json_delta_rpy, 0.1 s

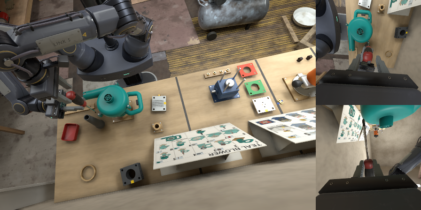R 426 -78 329, 18 98 -7, -98 18 0, 26. L 427 -70 427, 0 0 -100, 100 0 0, 46. Base. Camera 714 242 888, -36 -3 -93, 19 98 -10

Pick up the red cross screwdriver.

{"right": {"grip": 0.00}, "left": {"position": {"x": -0.3, "y": -0.1, "z": -10.5}}}
